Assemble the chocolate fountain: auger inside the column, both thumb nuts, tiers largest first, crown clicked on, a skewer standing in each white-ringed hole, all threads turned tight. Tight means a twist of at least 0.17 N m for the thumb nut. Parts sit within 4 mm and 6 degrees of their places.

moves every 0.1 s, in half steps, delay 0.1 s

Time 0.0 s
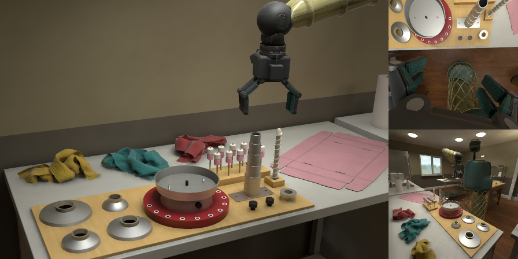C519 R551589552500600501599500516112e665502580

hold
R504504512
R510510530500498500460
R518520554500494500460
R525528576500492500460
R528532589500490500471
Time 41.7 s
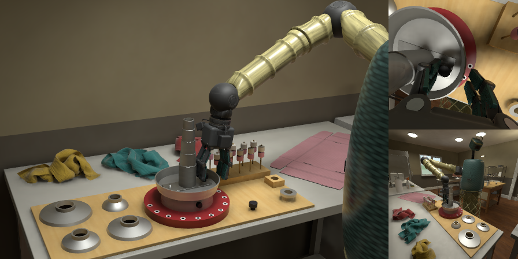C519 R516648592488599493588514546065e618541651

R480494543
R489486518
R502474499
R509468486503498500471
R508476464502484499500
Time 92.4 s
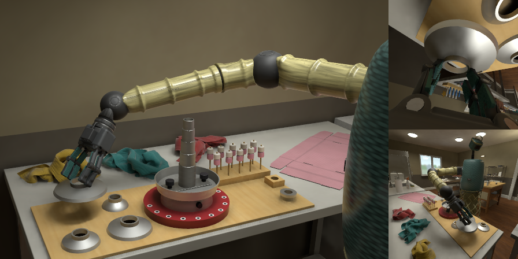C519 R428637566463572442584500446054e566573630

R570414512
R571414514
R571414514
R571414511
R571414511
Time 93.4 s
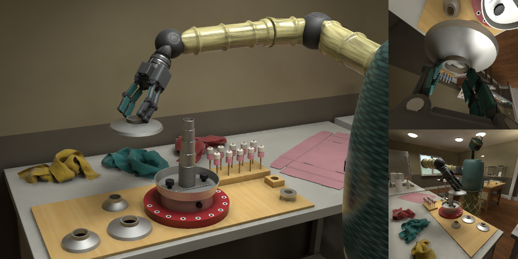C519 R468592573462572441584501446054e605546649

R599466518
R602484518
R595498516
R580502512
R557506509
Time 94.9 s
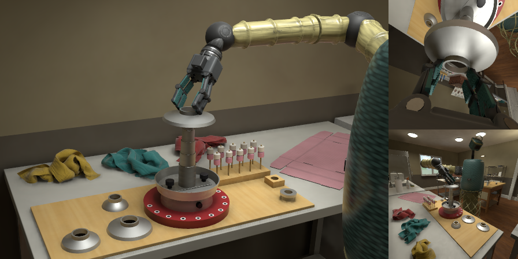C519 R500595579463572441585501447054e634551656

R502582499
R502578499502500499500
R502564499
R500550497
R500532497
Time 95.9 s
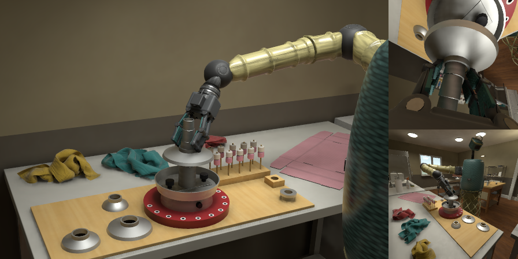C519 R500620579463572441585500447054e632559656

hold
R499502498499500498500
R498504497
R498506497
R499508498
hold
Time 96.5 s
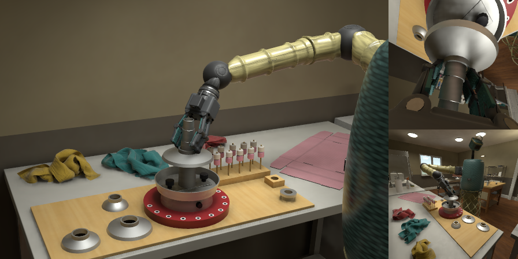C519 R499621579463572441585499447054e631560656

hold
hold
R502512499
R502524499
R500530500
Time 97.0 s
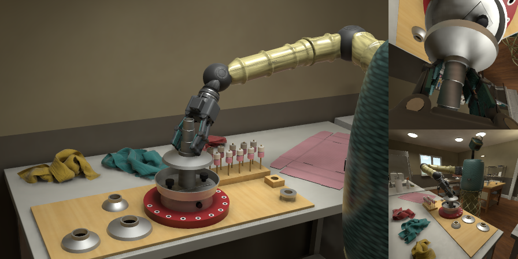C519 R499624579463572441585499447054e631561656

R500528500
R499522498
R500514497500500500516
R500508497
hold
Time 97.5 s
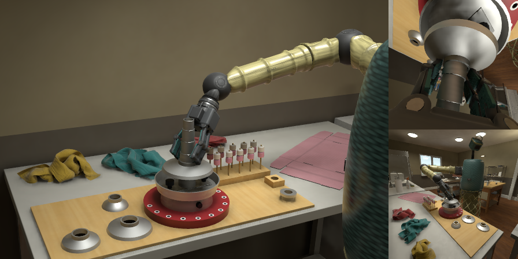C519 R499630579464572441585499447071e630564657

hold
R501496502
R504482509
R512468519
R527460542
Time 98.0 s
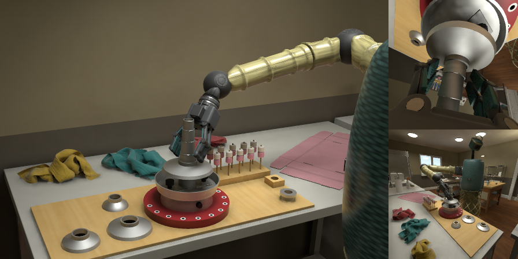C519 R500626581463572441585499447070e633562657

R540452560
R531430547
R512410519502498499497
R491402484505492496500
R477410460508486494500
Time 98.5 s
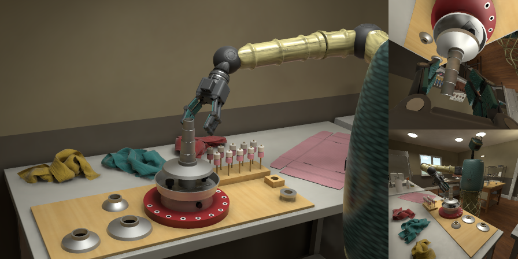C519 R506606590465573441586499449067e642556657

R468432444514478492500
R465456438518472491500
R467482440518470491500
R468502444520470493500
R470516450521472494500
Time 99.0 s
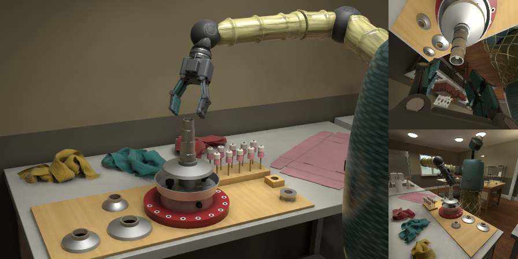C519 R498596574485584448596499471067e618544651

R472524453522472496500
R472528456522470496500
R470530457520470497500
R468536459522470499500
R467542460521470501500
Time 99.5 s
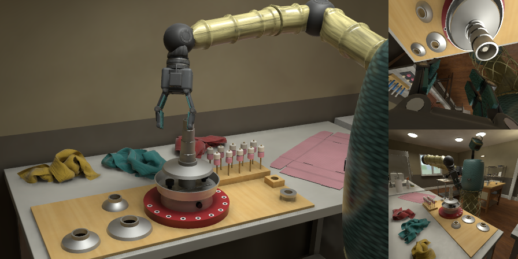C519 R490604562501593464600499499067e594539642

R465554461522472503500
R462566464522472503500
R459576466521470504500
R455582467519472505500
R451584469520474507500
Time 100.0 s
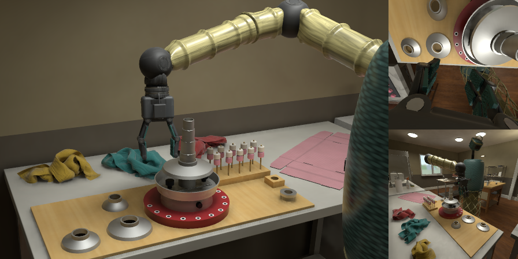C519 R479623553505599484596499527067e572541630

R449586473519476508500
R447584477515478506500
R451582482512482506500
R457568487508488507500
R467556490506492505500
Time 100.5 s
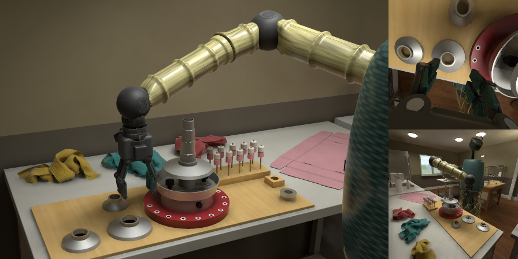C519 R465646547502600498590499545067e555549617

R481538495
R493528498502498503500
R498514501
hold
hold
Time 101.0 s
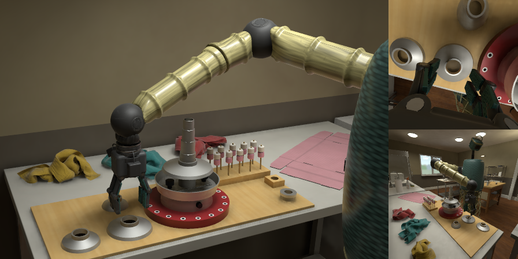C519 R462652546500600500588500547067e552552615

hold
R498514501
R498532504499500498500
R498542501
R500542500
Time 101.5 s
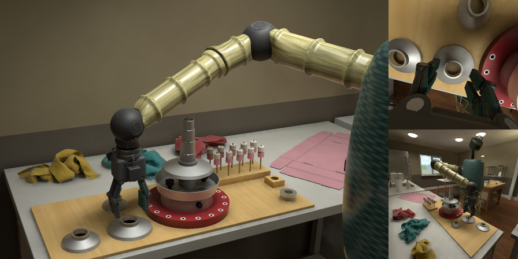C519 R462658547501600500588499547067e551556615

R500532500
R502520499
R502512499
hold
hold
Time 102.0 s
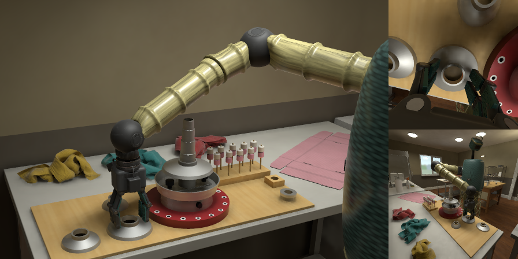C519 R462663547501600500588500547067e550559614

R499498498500500500475
hold
hold
hold
hold
hold
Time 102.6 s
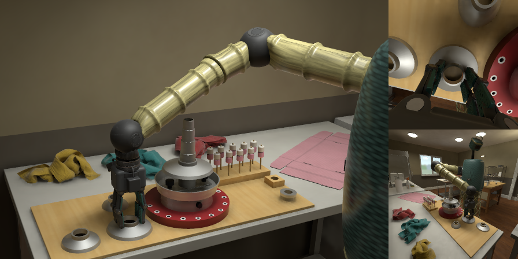C519 R462663547501600500588500547047e550559614

R502496499500500500493
R503478500500500500504
R501456502
R505430506
R510410510
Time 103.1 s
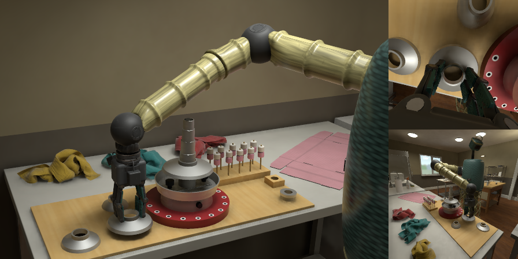C519 R463654547501600500588500547047e552554615

R513398513
R515398513500500500500e532452519
R519400518
R524402522
R528402527
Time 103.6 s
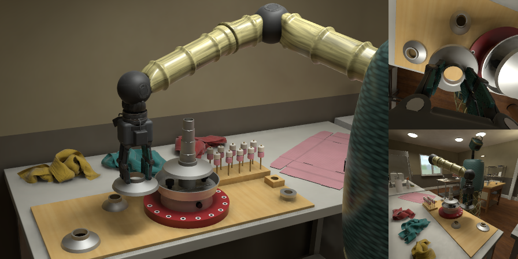C519 R468627552500600500588500547047e562539621

R529402525
R529402525
R529404525
R530406530
R535410533500500500500
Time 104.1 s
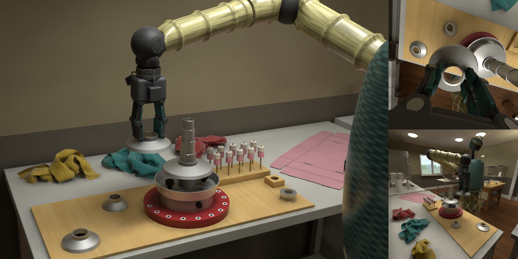C519 R476601559500600500588500547047e575526627

R550428542
R564452554
R572476561
R569492561
R559500551
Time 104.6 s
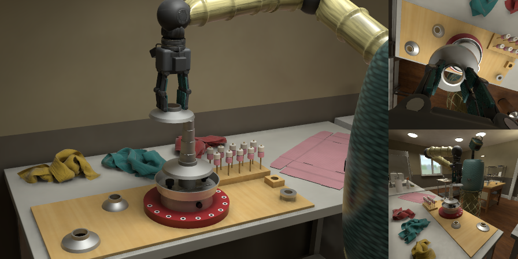C519 R493589574499600499588501547047e596522637

R548506539
R530512523
R513514510
R502510503
R500504500
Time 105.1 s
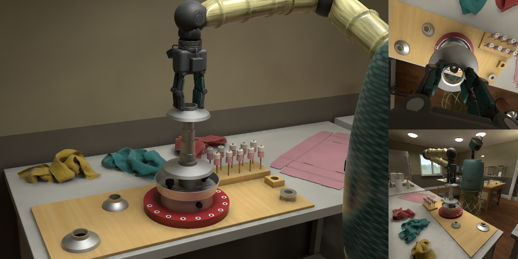C519 R500592580500600499588500547047e604524641

hold
hold
R502518499
R503542500
R503562500499500498500
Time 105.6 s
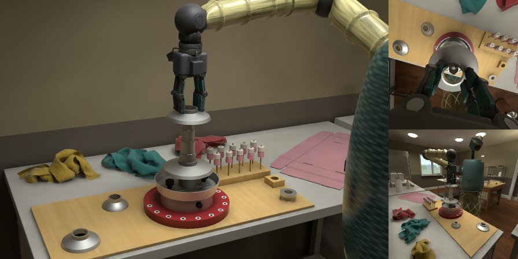C519 R500596580500600500588500547047e604526642

R502568499e490536510
R500562497
R500548497
R502532499
R502522499
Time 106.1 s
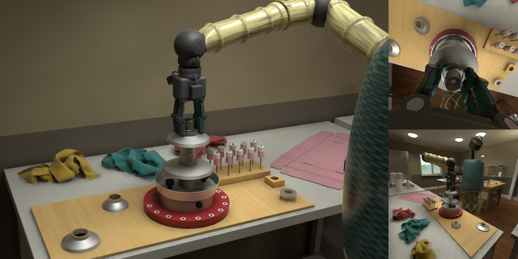C519 R501611580501600499588500547047e601533643

R500516500
R499512498
R499506498
hold
hold
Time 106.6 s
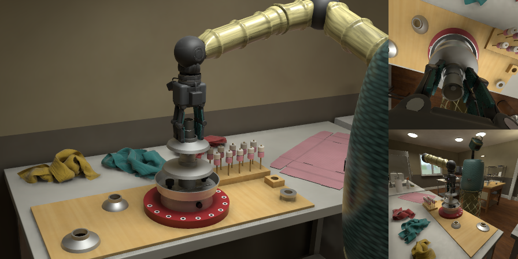C519 R500614580501600499588500547047e601534644

hold
R500512500
R500524500
R500530497
R500530497
R502524499
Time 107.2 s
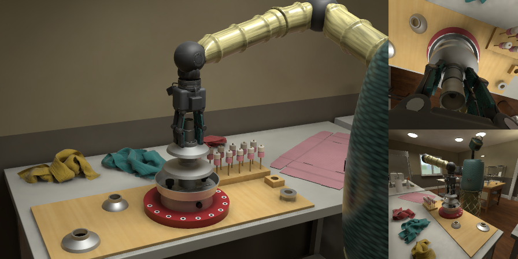C519 R500620581501600499588500547047e599537644

R502514499500500500518
R502506499
hold
hold
R499496498
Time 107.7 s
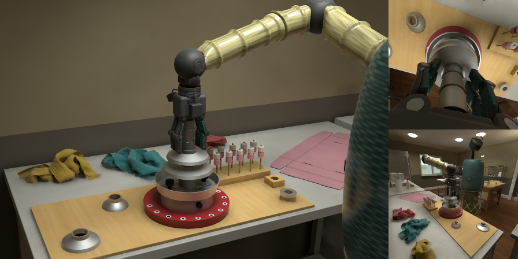C519 R501623581501600499588500547065e599537644

R499478498
R499454498
R497428500
R493410498
R480404490e493464485
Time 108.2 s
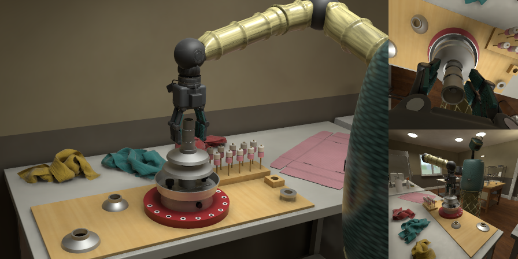C519 R500611580500600499588500547065e601531643

R460412480
R435442464
R418474452
R415510444
R419536443501500502500
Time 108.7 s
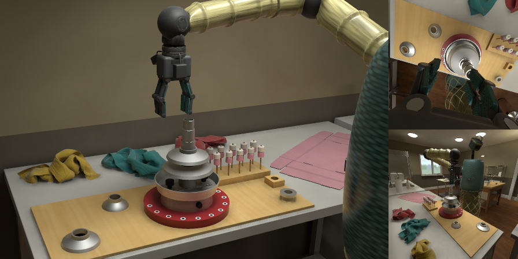C519 R485594572501600499588500547065e585525633

R429554446
R434566447
R437572447
R439574446
R442572446
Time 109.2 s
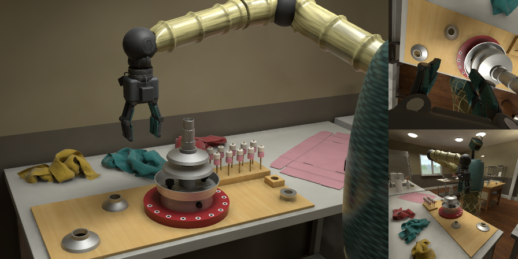C519 R466610557501600499588499547065e563533620

R442572446
R442574446
R442574446
R442574446
R442572446
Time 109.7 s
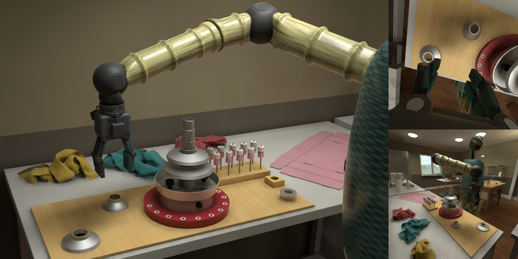C519 R450630542501600499588499547065e545545605

R443570448
R446568453502500503500
R454560462
R463548471
R479536483
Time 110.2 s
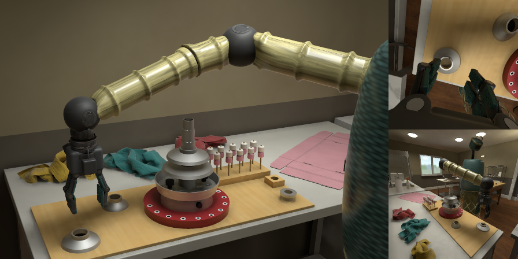C519 R435647529501600500588499547065e533558590

R492528493
R499516498
hold
hold
hold
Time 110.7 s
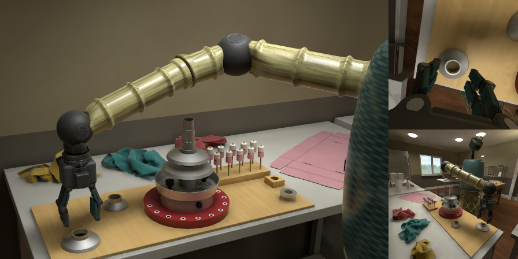C519 R434652527500600500588500547065e532560588

R498516501500498500500
R497532502499498498500
R498544501
R500544500
R500532497
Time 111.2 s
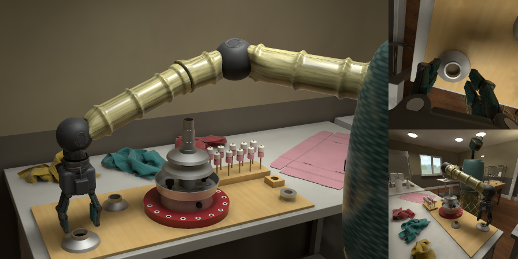C519 R433659528501600500588500548065e531566587

R500520497
R502510499
hold
hold
R500500500500500500472
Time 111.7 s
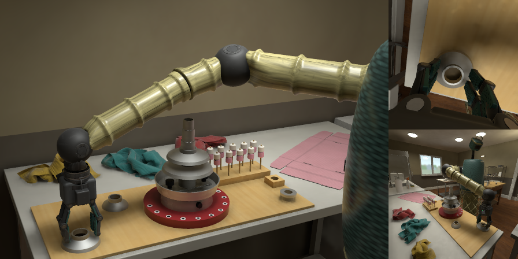C519 R433663528500600500588500547065e531567587

hold
hold
hold
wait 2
R502496499500500500494
R503478500
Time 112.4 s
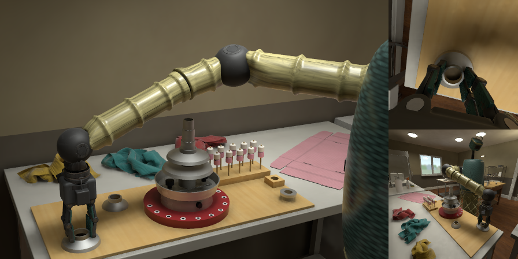C519 R433663528500600500588500547042e531567587

R508454507
R526436521
R545426533
R556420540
R560420542
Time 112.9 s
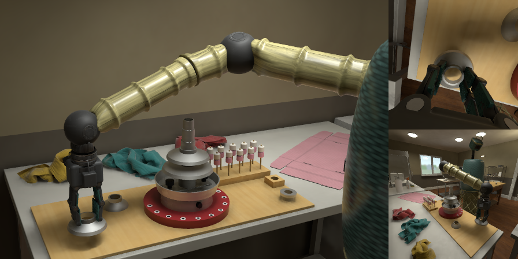C519 R440648533500600500588500547041e538555598

R560420542
R562420541
R562420541
R562420541
R562420541
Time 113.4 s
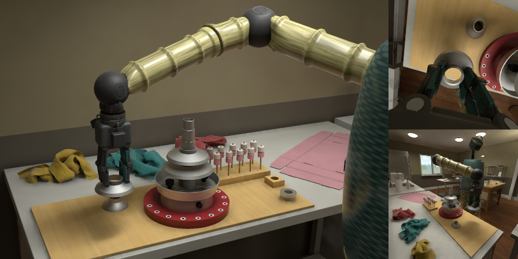C519 R457627544500600500588500547041e554539614

R560420540500500500500
R562420541
R561420544
R560420545
R560422545
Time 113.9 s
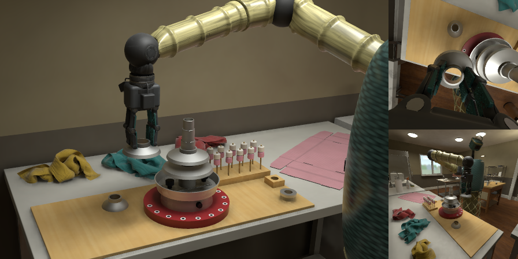C519 R474605556499600500588501547041e574527626

R563430550
R568440553
R572460561
R570480565
R560494560
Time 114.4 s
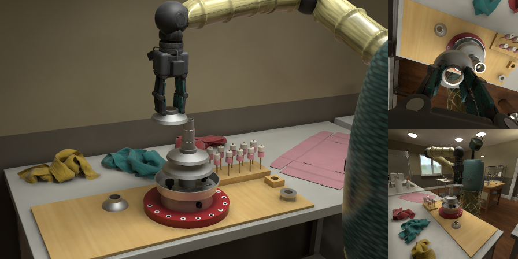C519 R492590571499600500588501548041e596522637

R548504549
R529510531
R513514513
R502510503
hold
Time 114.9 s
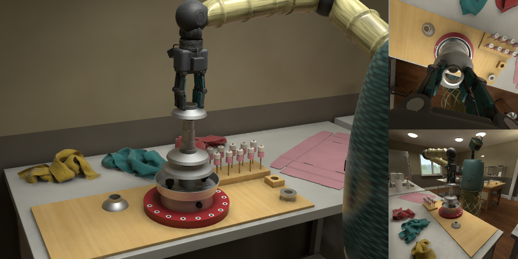C519 R501592581500600500588501548041e605524641

hold
hold
R500518500
R499540498500500497500
R500550497
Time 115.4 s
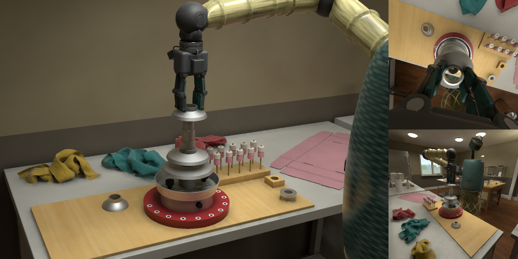C519 R501594581500600500588500547041e604525642

R499546498e493526508
R500534497
R502524499
R500516500
R499512498
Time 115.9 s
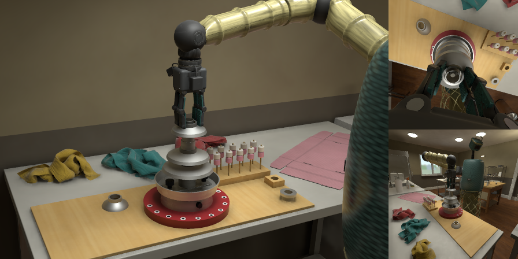C519 R501605581501600500588499547041e602530643

hold
R502502499
hold
hold
R500518500
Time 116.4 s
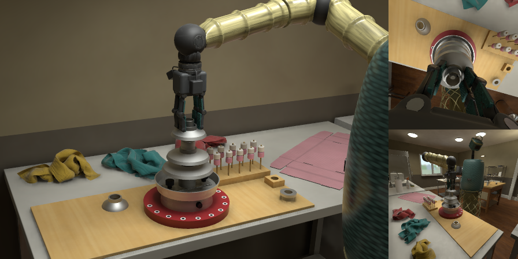C519 R501606581501600500588500548041e602530643

R502534499
R502536499
R502526499500500500518
R500514497
hold
